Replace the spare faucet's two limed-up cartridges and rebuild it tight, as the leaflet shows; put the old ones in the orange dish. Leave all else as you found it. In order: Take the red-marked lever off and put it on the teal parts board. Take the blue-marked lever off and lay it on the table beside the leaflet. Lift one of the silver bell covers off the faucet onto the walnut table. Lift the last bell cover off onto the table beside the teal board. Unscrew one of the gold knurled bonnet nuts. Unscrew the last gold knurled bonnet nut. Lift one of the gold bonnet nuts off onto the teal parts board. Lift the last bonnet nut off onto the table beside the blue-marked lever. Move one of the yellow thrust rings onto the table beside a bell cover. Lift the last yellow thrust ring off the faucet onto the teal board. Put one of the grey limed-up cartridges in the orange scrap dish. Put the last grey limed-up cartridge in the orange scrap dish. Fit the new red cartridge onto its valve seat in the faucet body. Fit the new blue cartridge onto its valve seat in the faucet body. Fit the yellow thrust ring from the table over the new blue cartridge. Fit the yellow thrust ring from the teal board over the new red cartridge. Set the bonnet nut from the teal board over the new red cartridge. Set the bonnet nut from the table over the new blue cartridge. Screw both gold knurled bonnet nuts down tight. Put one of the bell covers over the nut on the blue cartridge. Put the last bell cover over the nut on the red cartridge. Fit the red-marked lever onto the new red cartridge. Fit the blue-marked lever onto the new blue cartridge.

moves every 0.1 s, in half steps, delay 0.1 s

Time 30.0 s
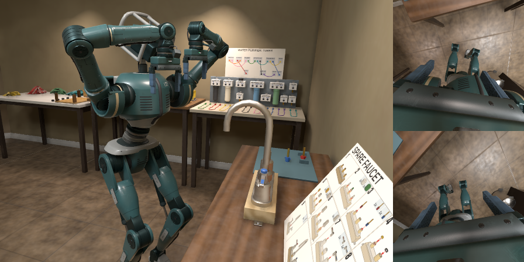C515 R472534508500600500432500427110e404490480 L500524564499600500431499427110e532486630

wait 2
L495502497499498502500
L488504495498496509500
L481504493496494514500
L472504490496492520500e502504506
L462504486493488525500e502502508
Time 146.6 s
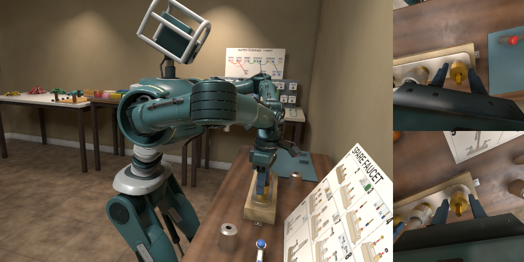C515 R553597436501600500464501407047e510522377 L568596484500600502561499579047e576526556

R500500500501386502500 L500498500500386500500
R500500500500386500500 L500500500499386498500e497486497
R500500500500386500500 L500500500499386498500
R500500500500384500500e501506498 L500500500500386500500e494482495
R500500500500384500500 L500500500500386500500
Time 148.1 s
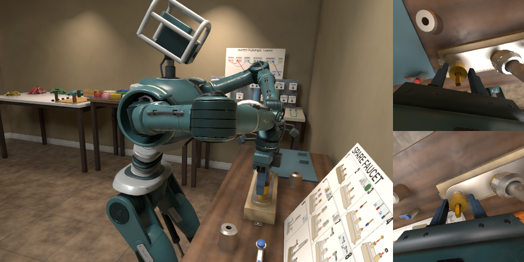C515 R553597436500600501527499596047e510529376 L568596484500600501448501415047e572512552

R500500500500386500500 L500500500500386500500
R500500500500386500500 L501500502498384501500e488474489
R500500500500396500460 L502498499498396499460
R500500500500452500460 L500498500500454500460
R500500500500520500460 L500500500500520500460
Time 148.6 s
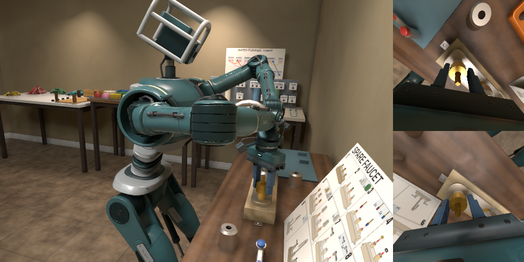C515 R553597435500600500445500584037e510531375 L568596484500600502530502405037e569507550

R499500502500574500463e501488504 L499500498500572500500
R499500502500602500500 L499500498500602500500
R499500502500612500500 L499500498501614502500e509522510
R499500502500614500500 L499500498501616502500
R499500502500616500500 L499502498501616502500
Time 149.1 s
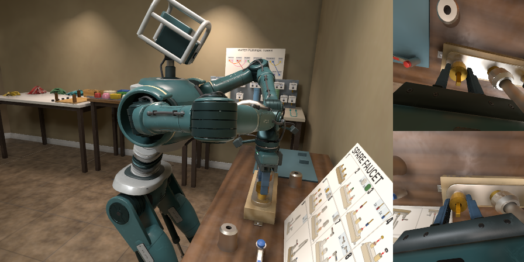C515 R553597435500600500527500596036e510529376 L568596484500600501448501414036e572512553

R499500502499616498500e501492502 L500502500502618501500e508522506
R499500502499614498500 L500502500502616499500
R499500502500614500500e501490502 L500502500500616500500
R501500502500616500500 L500502500500616500500
R501500502499616498500 L500502500502614499500e505514503
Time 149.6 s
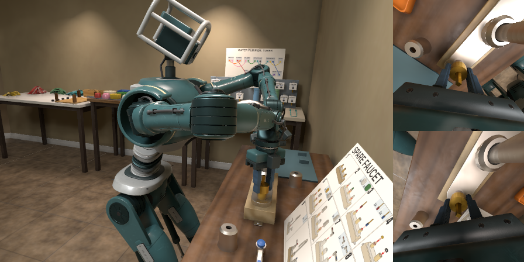C515 R553597435500600500597500525036e510527376 L568596484500600501400500503036e574518555

R501500502499616498500 L500502500502614501500
R501500502499616498500e501488504 L500502500502614501500
R501500502499616498500 L500502500501614502500
R501500502499614498500 L500502500501616502500e503512503
R501500502499614498500e499488502 L500502500501616502500
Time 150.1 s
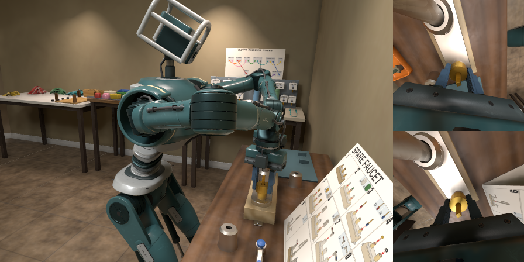C515 R553597435500600501570501429036e510526376 L568596484500600501453499588036e575522556

R501500502499616498500 L500502500501614502500
R502500501499616498500 L500502500502614501500
R502500501498616499500e502488506 L502502499502614501500e505514496
R502500499498614499500 L502502499502614501500
R502500499498614499500 L502502499502616501500
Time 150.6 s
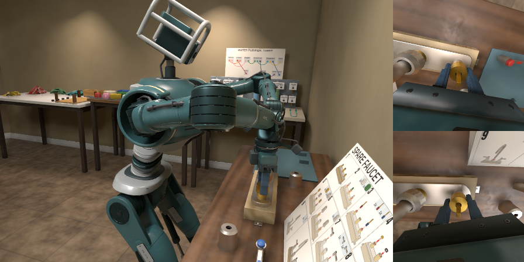C515 R553597436500600501483501401036e510524377 L568596484499600502543499590036e575525556

R502500499498616499500e502486506 L501502498500616500500e502510499
R502500499498608499500 L501502498500606500500
R502500499498568501500 L499502498500568500500
R502500499498526501500 L499502498500526500500
hold
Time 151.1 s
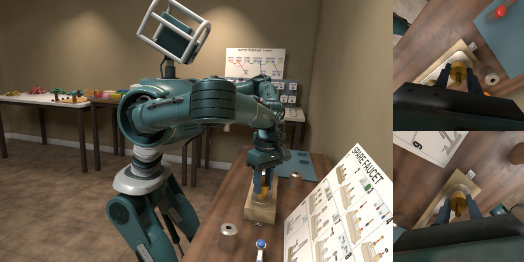C515 R553597436500600501416501445036e510521378 L568596484500600502596500529036e576528557

hold
R502500499500478500511 L499502498500478500511
R502500499498452501500e502500501 L499502498500452500500
R500500500498420501500 L500502500500420500500e498486499
R498500501500398500500 L501500502499398498500
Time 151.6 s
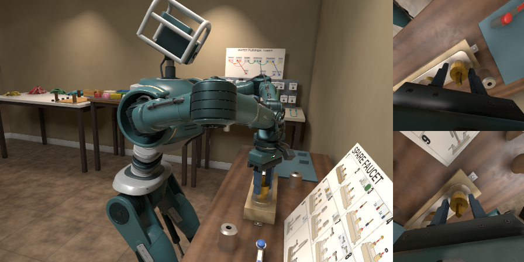C515 R553597436500600500437500422047e510522378 L568596484499600502582499558047e576527556

R498500501500388500500e499508496 L500498500499388498500
R500500500500386500500 L499498498500386500500
R500500500498386501500 L500500500500386500500e497486497
R500500500499386502500 L500500500500386500500
R500500500501384502500e502508499 L500500500499386498500
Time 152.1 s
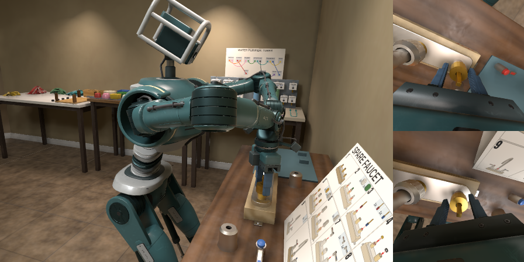C515 R553597436501600500525500403047e510524377 L568596484499600502502498600047e575524556

R500502500500384500500 L500500500499384498500e496486495
R500500500500386500500 L500500500500384500500
R500500500500386500500e500506500 L500498500500386500500e495482497
R500500500500386500500 L500500500500386500500
R500500500500386500500 L500500500499386498500e494480495
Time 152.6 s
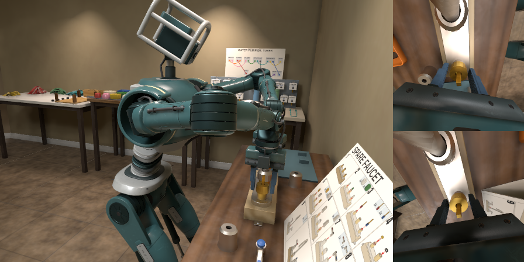C515 R553597436500600501599500483047e510527376 L568596484499600501410499543047e574520555

R500500500500384500500 L500500500499386498500
R500500500500384500500e502504499 L500498500498386499500e493478496
R500500500498386501500 L500500500498386501500
R500500500500386500500 L500500500500386500500
R500500500500386500500e499504498 L500500500500386500500e493480492
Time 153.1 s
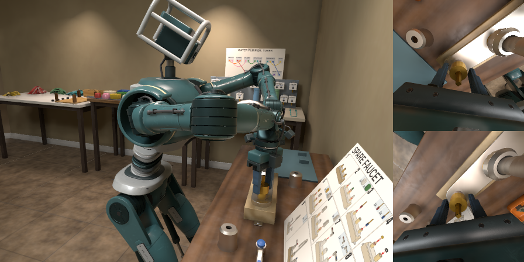C515 R553597436500600500564500577047e510529376 L568596484500600501418501443047e573515554

R500500500500386500500 L500500500500386500500
R500500500500386500500 L500498500498386499500e489474491
R500502500500386500500 L500500500498386499500
R500500500500386500500e500502500 L500498500500386500500e488474489
R500500500500396500460 L500500500500396500460
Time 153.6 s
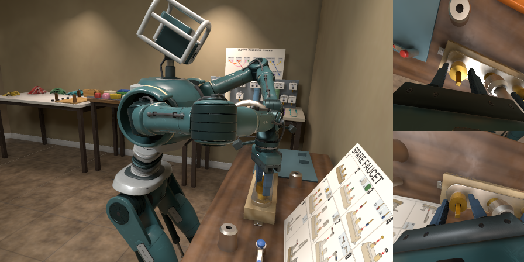C515 R553597436500600500466500594047e510530375 L568596484500600501507501400047e570509551

R500500500500452500460 L502500499500452500460
R500500500500520500460 L500500500500520500460
R499500502500572500463e501492502 L500500500500574500490e507514508
R499500502500602500500 L500500500500602500490
R499500502500614500500 L500500500500612500490
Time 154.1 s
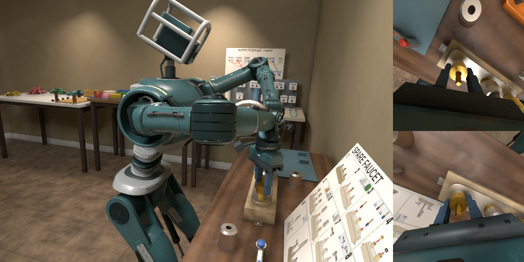C515 R553597435500600500486500599036e510530375 L568596484500600501486501401036e571510552

R499500502500616500500e501492502 L500500500501614502500e509522510
R499500502500616500500 L500500500501614502500
R499500502500616500500 L500500500501614502500
R499500502500616500500e501492502 L500500500502616499500e507520502
R499500502499616498500 L500500500502616499500
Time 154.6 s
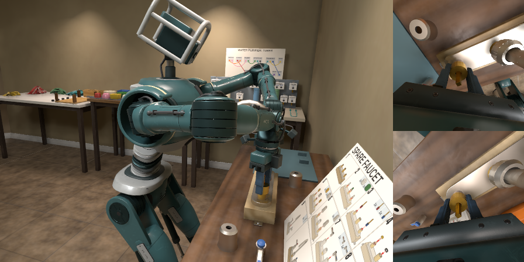C515 R553597435500600500579500562036e510528376 L568596484500600501407500462036e573516554

R499500502499616498500 L500500500502614499500e505514503
R499500502499614498500 L500500500502614501500
R501500502499616498500e501490502 L500500500502614501500e504514501
R501500502499616498500 L500500500501614502500
R501500502499616498500e499486502 L500500500501614502500
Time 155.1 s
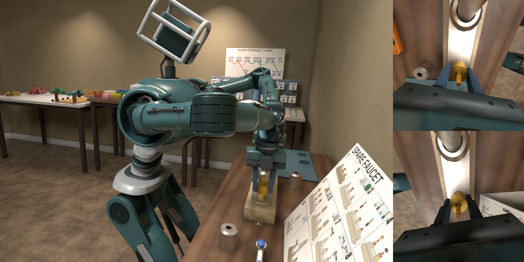C515 R553597435500600500596501473036e510527376 L568596484500600501415499552036e574520555

R501500502499616498500 L500500500501614502500e503514503
R501500502499616498500 L500500500501616502500
R501500502499614498500 L500500500501616502500e502510501
R501500502499614498500 L500500500502614501500
R501500502498614499500 L500500500502614501500
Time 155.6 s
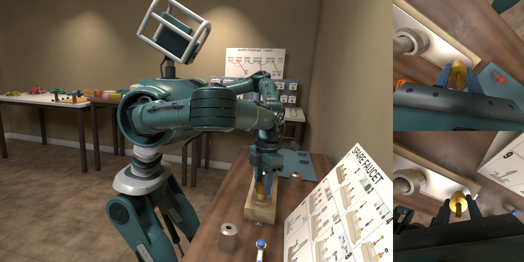C515 R553597436500600501514501401036e510524377 L568596484499600501513499599036e575524556

R502500499498616499500e502486506 L500500500502614501500e504512499
R502500499498614499500 L500500500502614499500
R502500499498614499500 L500502500502616499500
R502500499498608499500e502488506 L500502500502608499500e502508499
R502498499498570499500 L500500500502568499500
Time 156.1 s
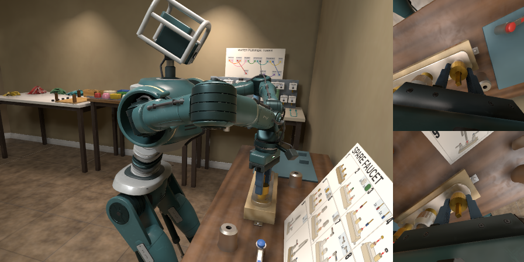C515 R553598436500600501429501430036e510523377 L568596484500600502588500548036e576528557

L500500500502526499500
hold
hold
R500498500500478500511 L500500500500478500511
R500498500500452500500 L500500500500452500500
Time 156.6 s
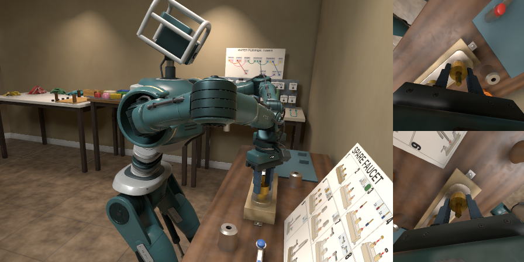C515 R553597436500600501419501441040e510522378 L568596484500600502594500534036e576528557

R500500500498422501500e502504499 L500500500500422500500e499490496
R500502500498398501500 L500500500502400499500
R500500500500388500500 L500500500499388498500e497486497
R499500498500386500500e499508498 L500500500499386498500
R500500500500386500500 L498500501500386500500
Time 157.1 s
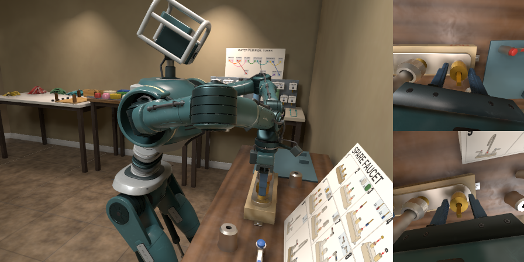C515 R553597436500600501483501401047e510524377 L568596484500600502543499590047e576526556

R500500500498386501500 L500500500500384500500e497486497
R500502500500386500500e502506501 L500500500500384500500
R498502501500386500500 L500498500499386498500
R498500501500384500500 L500500500499386498500
R500500500498384501500e502506499 L500500500500386500500e495484497
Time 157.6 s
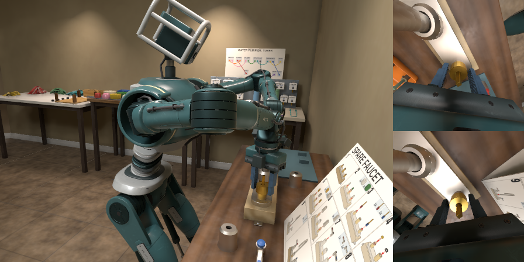C515 R553597436501600501583500445047e510526376 L568596484500600501435499576047e575522556

R502500499498386501500 L500500500500386500500
R500500500501386502500 L500500500500386500500
R500500500501386502500e499506498 L500500500500386500500e495482497
R500500500500384500500 L500500500499384498500
R500500500500384500500 L502498499499384498500e493478492
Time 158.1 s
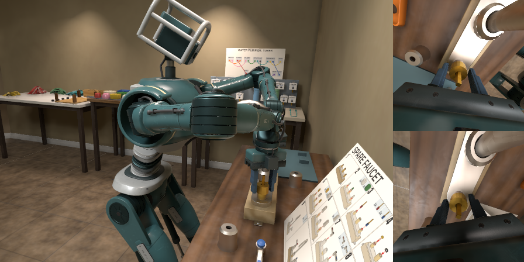C515 R553598436500600501594500535047e510528376 L568596484500600501400500492047e574519555

R500500500500386500500 L500500500498386501500
R500500500500386500500e500502500 L500498500498386501500e492478494
R500500500500386500500 L500500500500386500500
R500500500500386500500 L500498500499386498500
R500500500500386500500e500504500 L500500500499386498500e491476490
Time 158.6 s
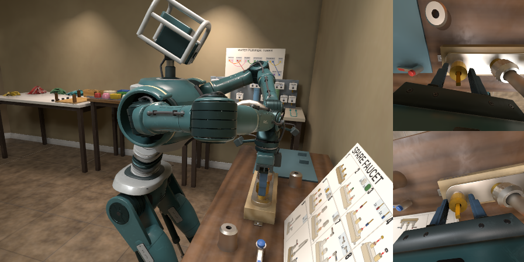C515 R553597436500600500507500600047e510530376 L568596484500600501467501406047e572512552

R500500500500384500500 L500500500499386498500
R500500500500396500460 L500500500498396501460e488476489
R500500500500454500460 L500500500498454501460
R500500500500520500460 L500500500500520500460
R499500502500570500463e501490502 L500500500500570500462
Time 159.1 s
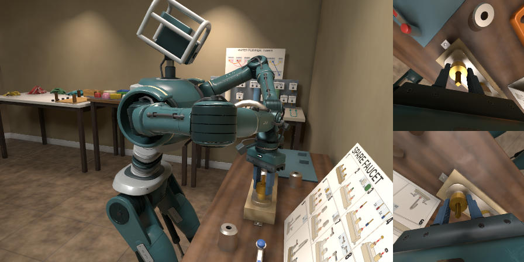C515 R553598435501600500448500585037e510531375 L568596484500600501527501404037e570508550

R499500502500596500500 L500500500500596500500
R499500502500606500500 L500500500500606500500
R499500502500608500500 L500500500502606501500e508520506
R499500502500608500500e501492502 L500500500502606501500
R499500502500606500500 L500500500502606499500
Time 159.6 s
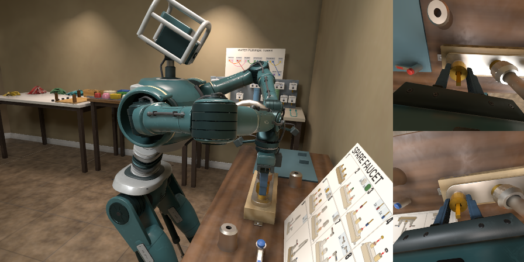C515 R553598435500600500541500591036e510529376 L568596484500600501436500424036e572514553

R499500502499606498500 L500500500500608500500
R499500502499608498500e501492502 L500500500502608499500e506514505
R501500502499608498500 L500500500502606499500
R501500502499608498500 L500500500502606499500
R501500502499608498500e499490502 L500500500500608500500e505514503
